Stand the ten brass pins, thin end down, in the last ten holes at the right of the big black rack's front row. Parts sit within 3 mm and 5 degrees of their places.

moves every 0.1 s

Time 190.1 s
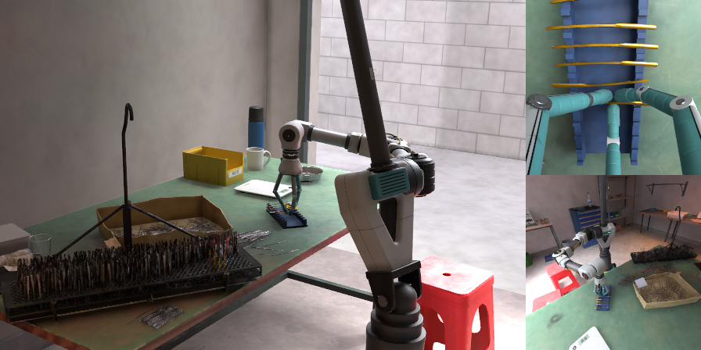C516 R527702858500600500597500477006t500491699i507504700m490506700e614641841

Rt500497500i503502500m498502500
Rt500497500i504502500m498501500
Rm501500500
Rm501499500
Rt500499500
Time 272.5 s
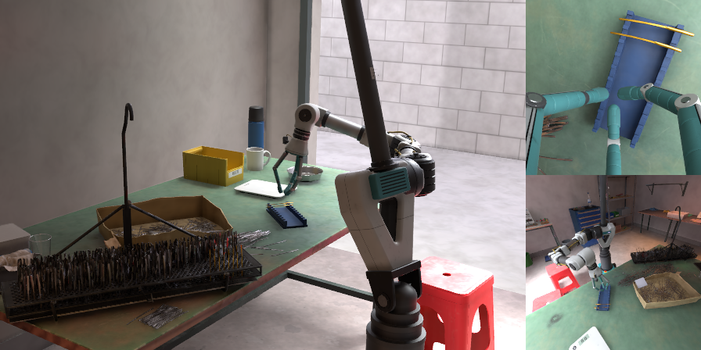C516 R522685860475597496597525500013t500487699i511506700m489507699e623639841

R502527545489526498500
R502522532493517499500
R501515521496511499500
R501508510
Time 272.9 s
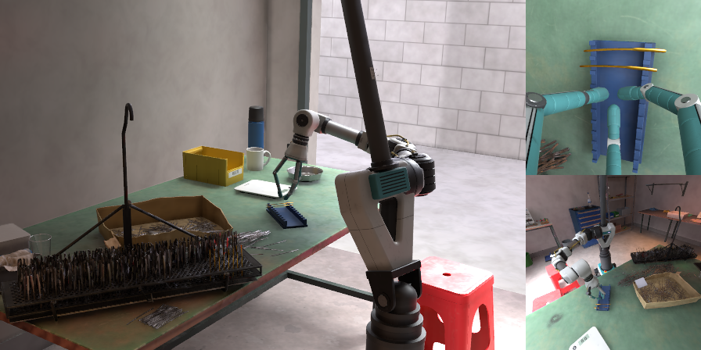C516 R523692871475597492595522478013t500487699i511506700m489507699e620642841

Re499499500
hold
hold
hold
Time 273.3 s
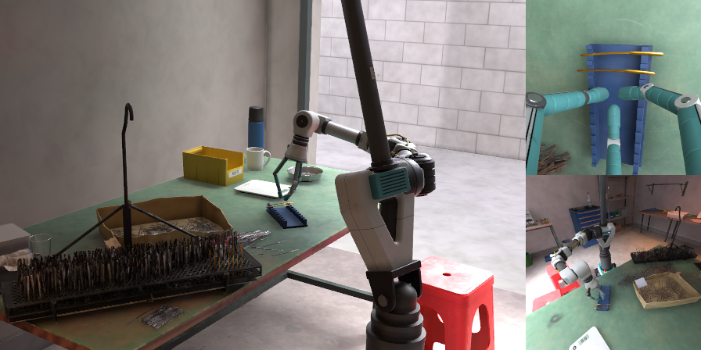C516 R523693872475597492595522477013t500487699i511506700m489507699e620642841

hold
hold
hold
R499497499
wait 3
R497501500501500497500
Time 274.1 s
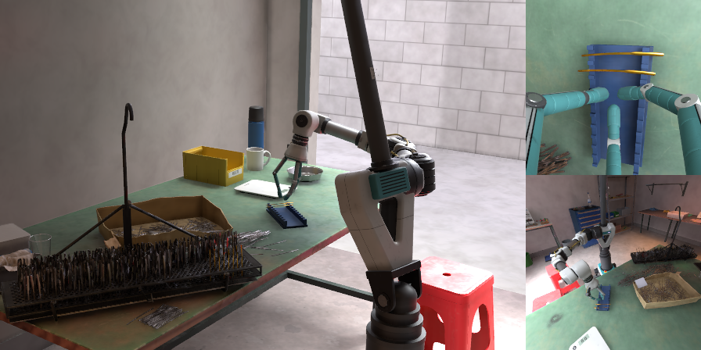C516 R523692872475597492595522477013t500487699i511506700m489507699e620642841

R493503503502500493500
R486508507504499487500
R481511510505498483500
R481514510505498483500
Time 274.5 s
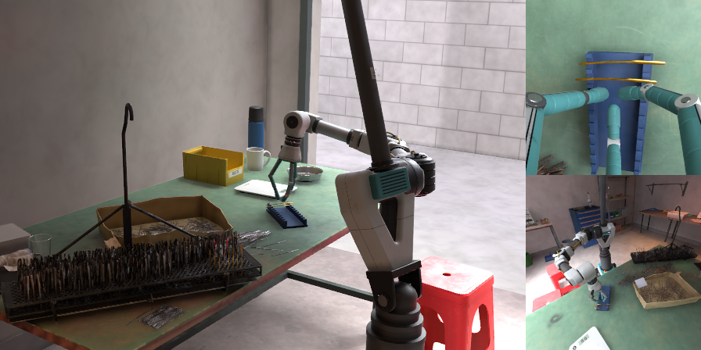C516 R520695874487599495597512479013t500487699i511506700m489507699e609639841

R485515507505498486500
R491514504504499491500
R496513502
R499510500
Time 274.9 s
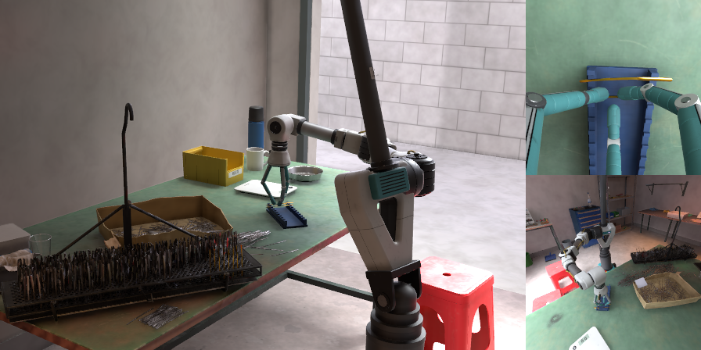C516 R517700877500600499598500481013t500487699i511506700m489507699e598638840

hold
R500502498
hold
hold
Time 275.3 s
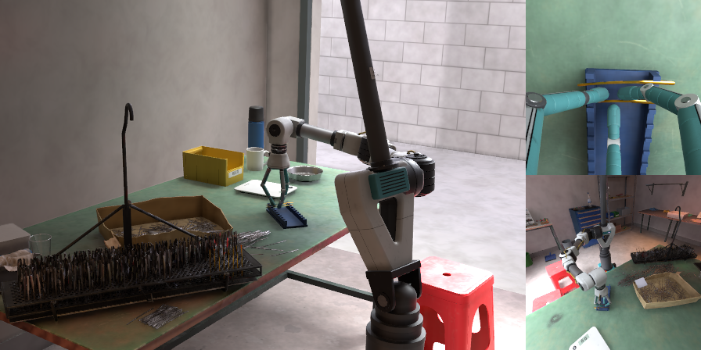C516 R517702877500600500598500481013t500487699i511506700m489507699e598639840

hold
Rt500502500i497499500m502498500
Rt500504500i495498500m504497500
Rt500504500
Rt500504500i495497500m504498500
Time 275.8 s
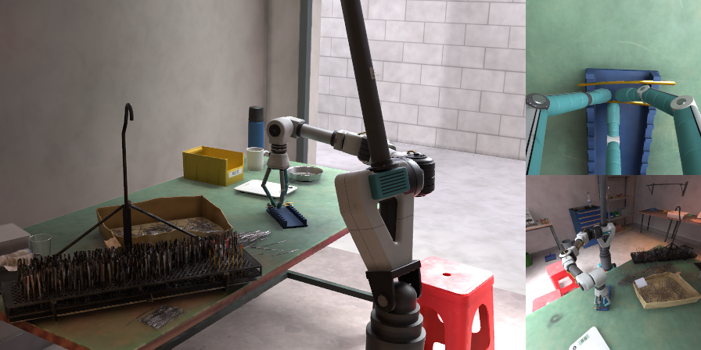C516 R517702877500600500598500481006t500491699i507504700m492505700e598639840

Rt500505500i499500500m500501500
Rt500505500
Rt500505500m500500499
Rt500500499i496498499m504497499
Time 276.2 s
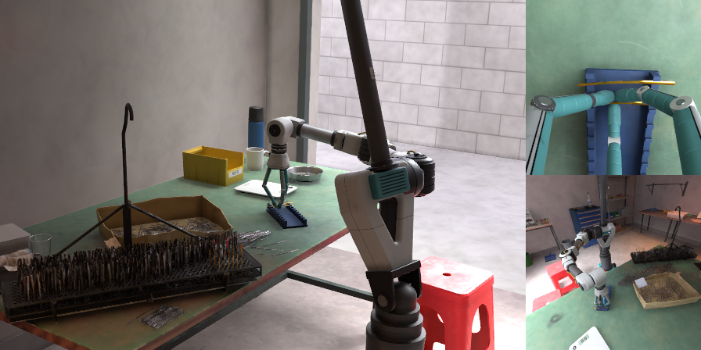C516 R517702877500600500598500481004t500495700i507505700m491506700e598639840

hold
R501498499
R503498499500501500500t500501500i498499499m503497499
R506498500500502500500
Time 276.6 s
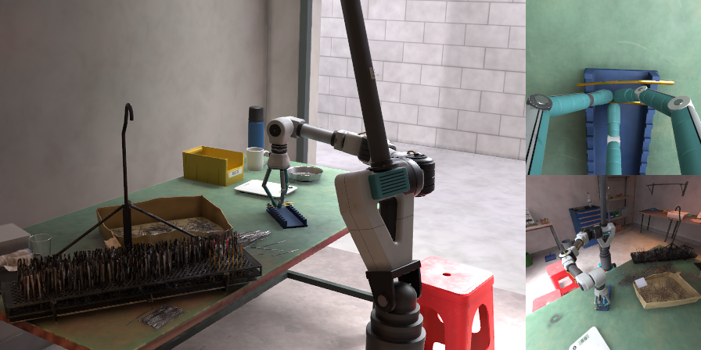C516 R517702877500600500598500480003t500492700i506503700m492505700e598639840

R508498500500503500500
R509499500500503500500m503498499
R509499500
R508499500
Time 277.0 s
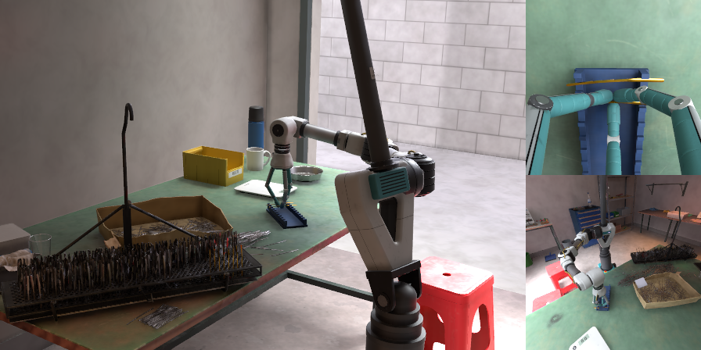C516 R520702878500600500597500477003t500493700i506503700m492505700e601639840

R506498500m502499499
Rt500501500i499500500m501500500
Rt500499500i501500500m499500500
Rt500498500i501501500m499500500
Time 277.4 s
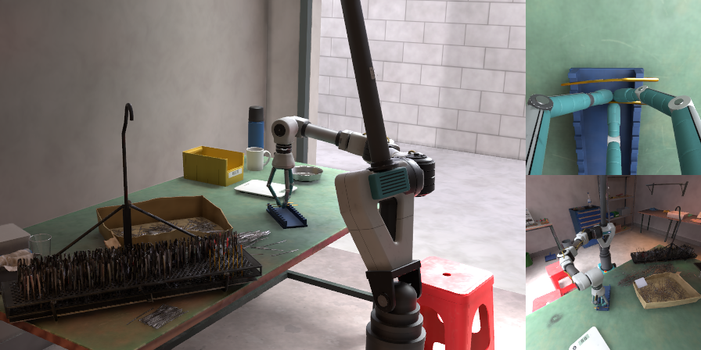C516 R521702878500600500597500477005t500492700i507503700m491506700e602639840

Rt500497500i502501500m498501500
Rt500497500i503502500m498501500
Rt500496500i504503500m497502500
Rt500498500m499500500
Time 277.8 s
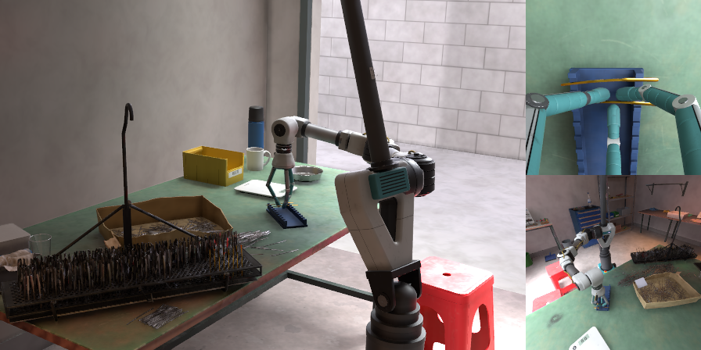C516 R521702878500600500597500477012t500488700i510505700m488507700e602639840

hold
Rm501499499
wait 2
R501495498
R501492498
R502487499500499502500
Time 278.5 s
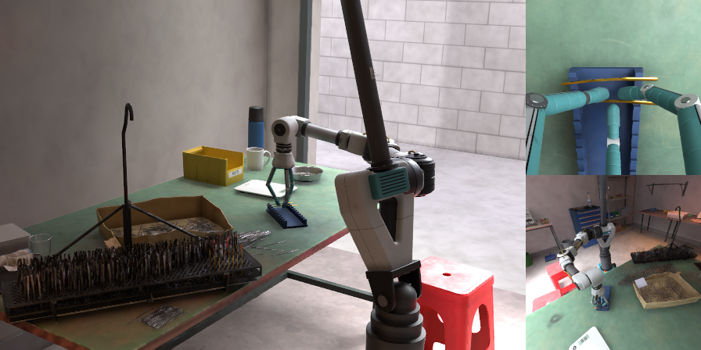C516 R521701878500600500597500477012t500487700i511506700m489506699e602639840

R505484499500497506500
R509486500500493512500
R514490501500490518500
R518495502499487523500
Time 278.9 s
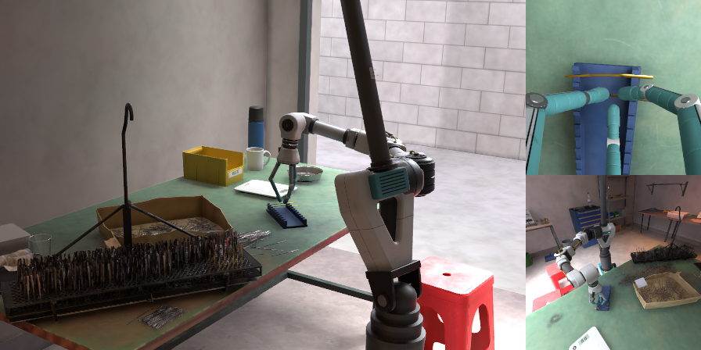C516 R523697878489599499598511483012t500487700i511506700m489506699e611639841

R520498503499485526500
R520499503499484527500
R520499503500484528500
R520500503500484528500
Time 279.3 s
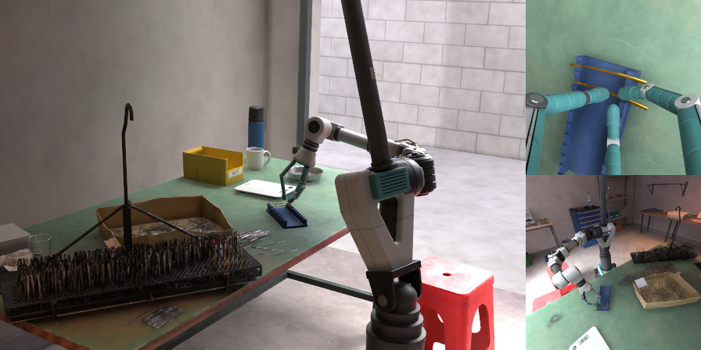C516 R527697879461592493592539500012t500487700i511506700m489506699e631646839

R519501504500484528500
R518502504500485527500
R516504504500486525500
R513507503500489520500
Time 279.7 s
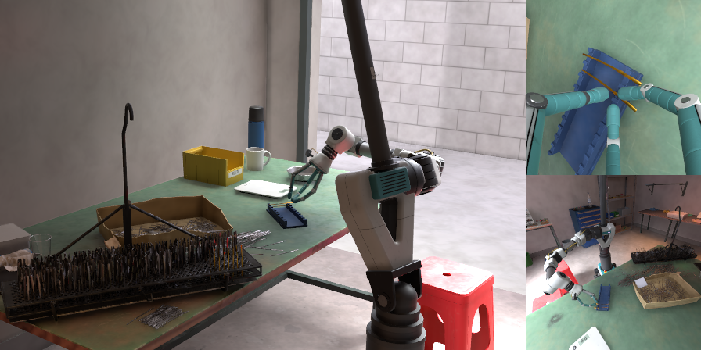C516 R532697880437576484575565514012t500487700i511506700m489506699e645654834

R509510502500492514500
R505512501500496508500
R502511499500498504500
R501508499
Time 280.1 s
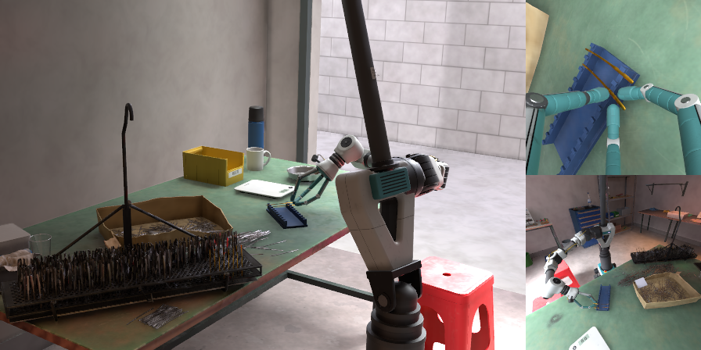C516 R533700881429567479564574519012t500487700i511506700m489506699e648658832

R500505498
hold
hold
hold
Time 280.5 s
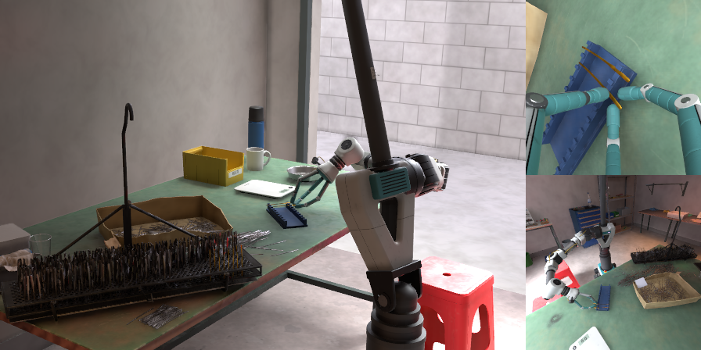C516 R533702881429567479564574519012t500487700i511506700m489506699e648659832

hold
R500499498500501500500
R501498498500502500500t500504500i497498500m502499500
R501498498t500506500i495497500m504498500
Rt500506500i495497500m504498500
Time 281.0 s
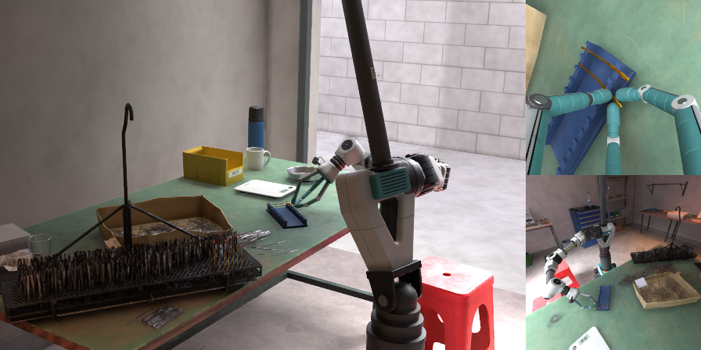C516 R534702881429567480565574518005t500492700i508504700m491505699e649659832

Rt500506500i495497500m504498500
Rt500502499i497499499m502499499
Rt500501499i496499498m503499499
R500498498
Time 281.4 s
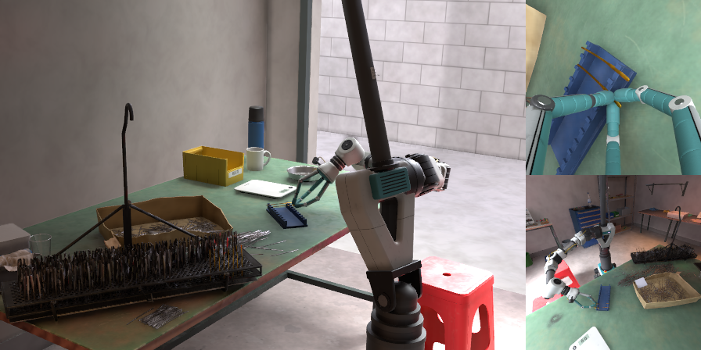C516 R534702881429567480565574518002t500495699i507503700m492504700e649659832

R500495498
R499492498i497499499
R499485498
R498480498
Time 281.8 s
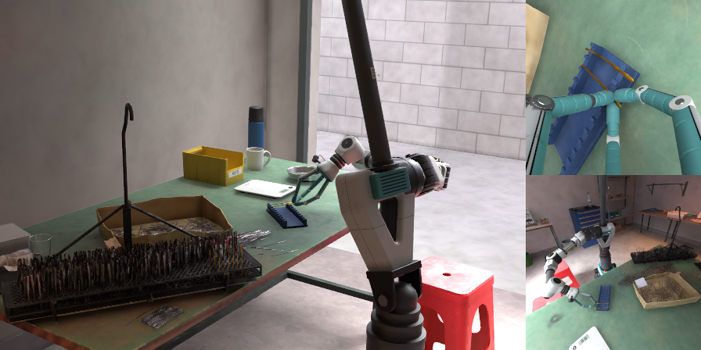C516 R533699880429567480564574518001t500495699i506503700m492504700e649658832

R498475498
R499475498
R499479499
R499484499
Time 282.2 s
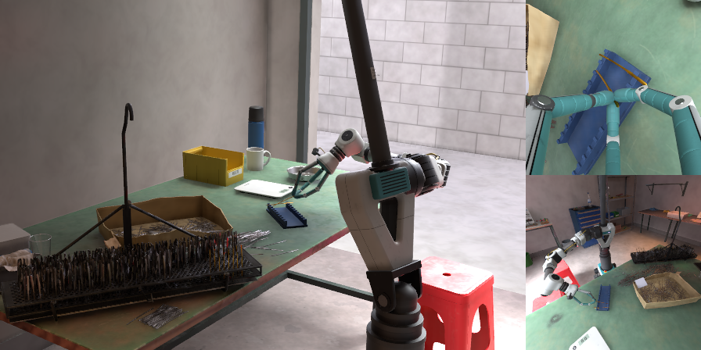C516 R533692880429567480565574518002t500495699i507503700m492504700e649656833

hold
hold
R500497498
hold
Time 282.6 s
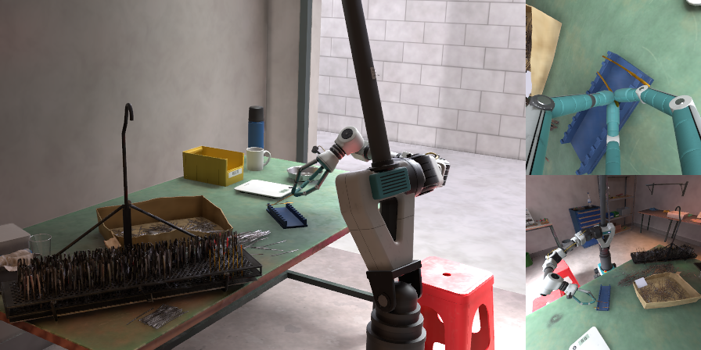C516 R533691880429567480565574518002t500495699i507503700m492504700e649655833

hold
hold
R500494495502499500500
R499488490504498499500
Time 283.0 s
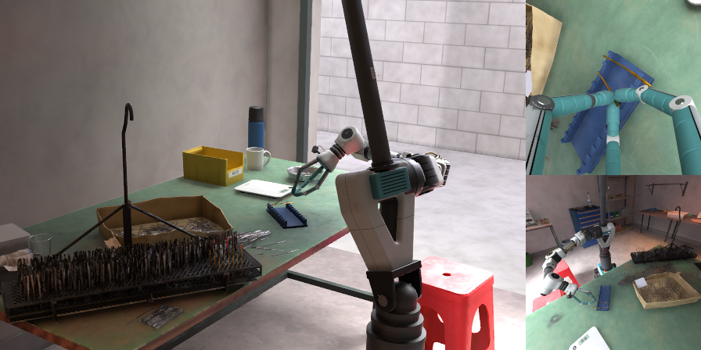C516 R533690880429567480564574519002t500495699i507503700m492504700e649655833

R497479480509495498500
R496472470514492496500
R494465458521488494500
R493459447527483492500
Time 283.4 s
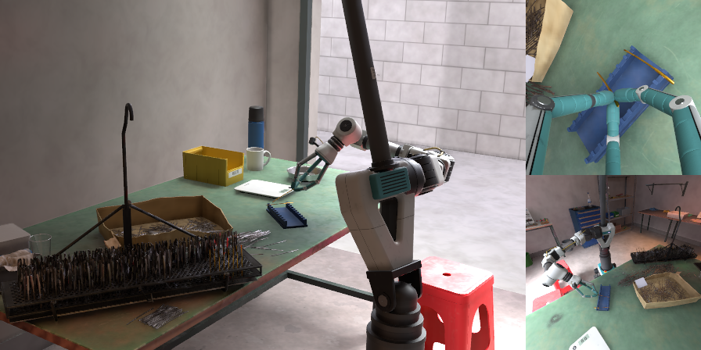C516 R532682870434573485565566537002t500495699i507503700m492504700e652651832

R491458436532478489500
R489460430535474487500e491476507
R488464425536471486500
R488467423535468485500
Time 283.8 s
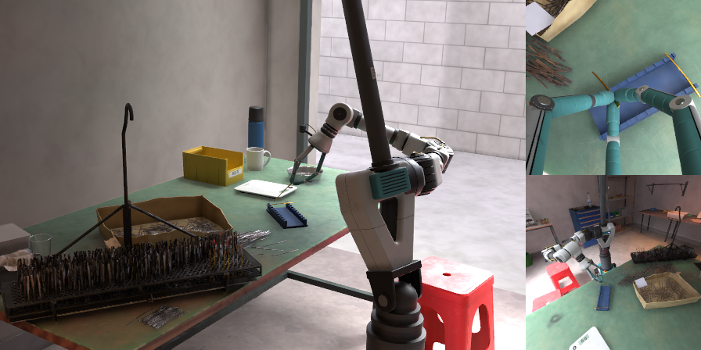C516 R529670848447585500555535576002t500495699i507503700m492504700e650643834

R488471421532465484500
R487474420530464484500
R486478419527462484500
R486480417525460484500
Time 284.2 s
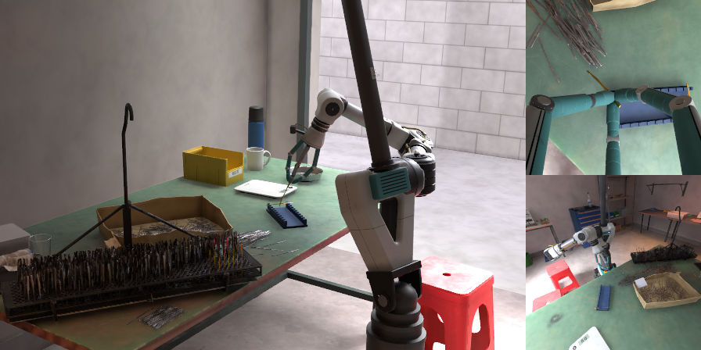C516 R526662823460591511520497598002t500495699i507503700m492504700e633636839

R486482417522458485500e430470507
R486484416520457486500e435460502
R486486416517455488500e439454495
R486489416514454490500e444454490
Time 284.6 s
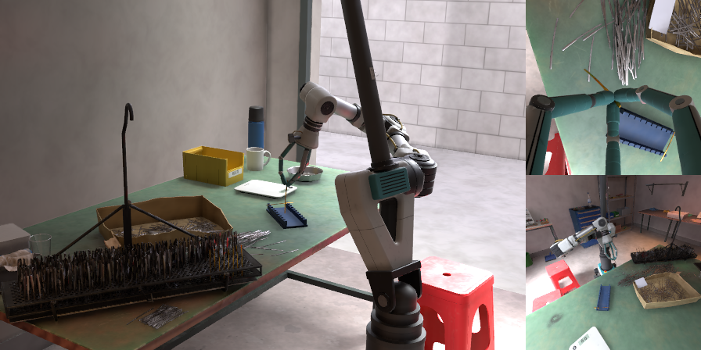C516 R522658796467593515469475592002t500495699i507503700m492504700e609623840

R485491417512453492500e444464487
R485494418510453494500e442476485
R484496418508452496500e440487483
R482498419507451499500e441495481
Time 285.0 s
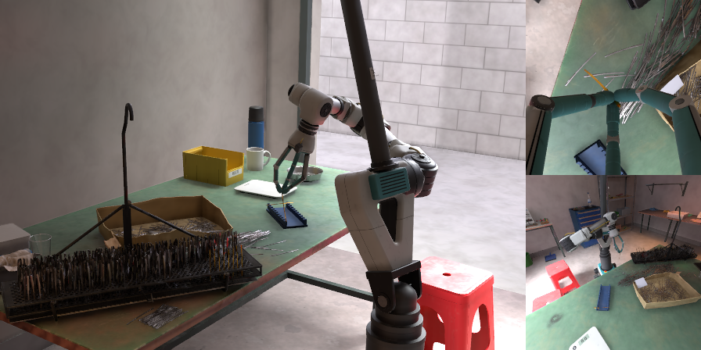C516 R517656768467594508425469559001t500495699i507503700m492504700e589612835

R481500420506451502500e444501480
R480502420505451505500e447507479
R478506422505452507500e449512478
R475509424504454509500e452517478
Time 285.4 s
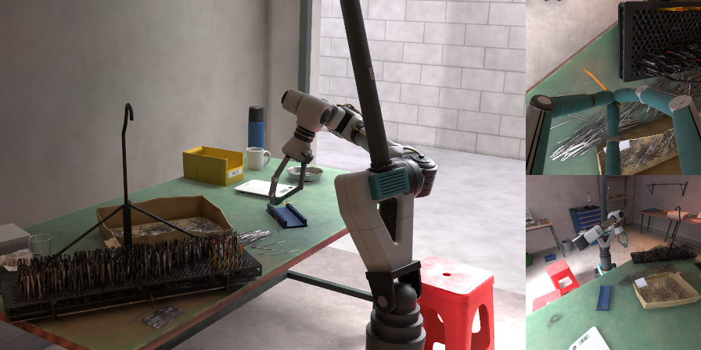C516 R510657742461592495408462508001t500495699i507503700m492504700e569611826

R472514428503459509500e454520477
R469517434502465509500
R470518444502474508500
R473518455501482506500
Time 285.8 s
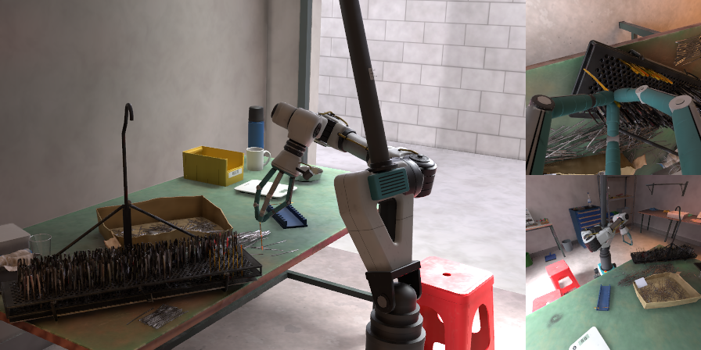C516 R500662720457589482416454473001t500495699i507503700m492504700e553617817

R479514468501490504500
R484511479500495502500
R491507489
hold
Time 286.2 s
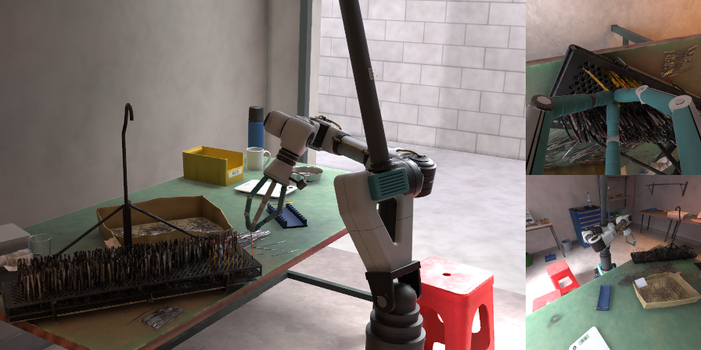C516 R495666713457588479419452467001t500495699i507503700m492504700e547619812

hold
hold
hold
hold
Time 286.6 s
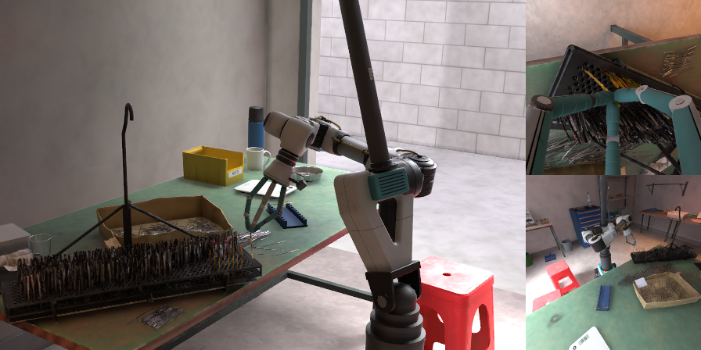C516 R495666713457588479419452467001t500495699i507503700m492504700e547620812

hold
R500500499
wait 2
R499501497498500502500
R498502496496501504500
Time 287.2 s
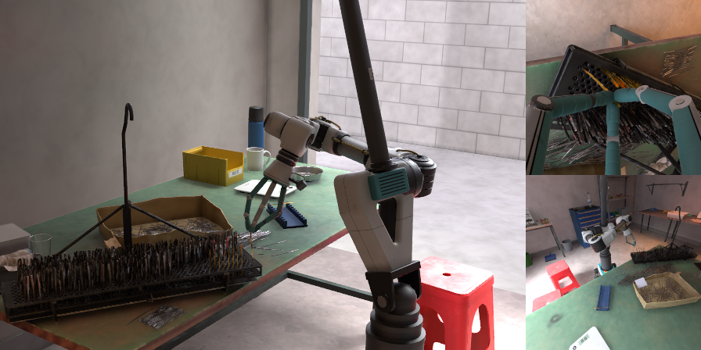C516 R495667713456587479419451467001t500495699i507503700m492504700e547620812

R497503496495502505500
R496503496495502505500
R497502497496501504500
hold
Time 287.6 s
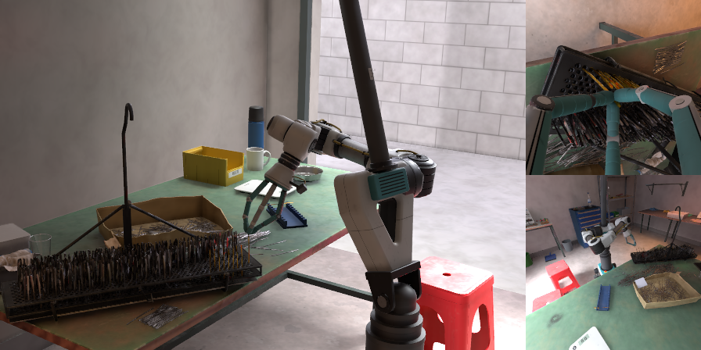C516 R494667712451584475421445472001t500495699i507503700m492504700e548623814

hold
R500500498
hold
hold
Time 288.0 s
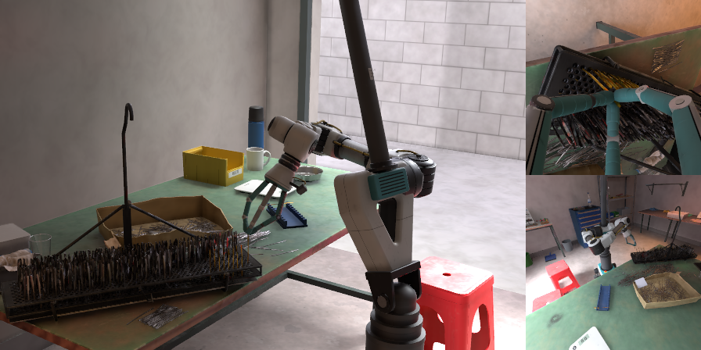C516 R493668712450583474422444472001t500495699i507503700m492504700e549624815

hold
R499500498
R498500498
R497502498
R497503498
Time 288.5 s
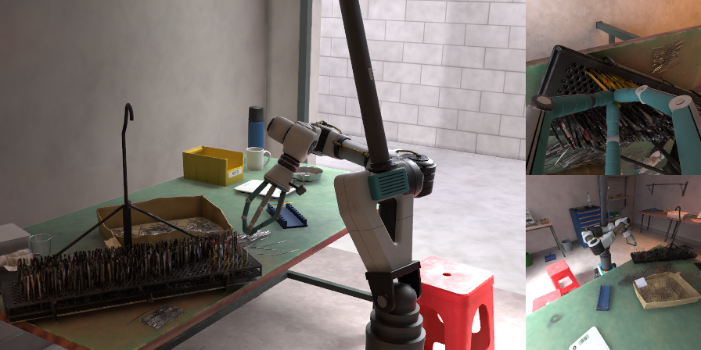C516 R493668711450583474422444472001t500495699i507503700m492504700e549624815

R498504498
R499505498
R500504498
R500503499
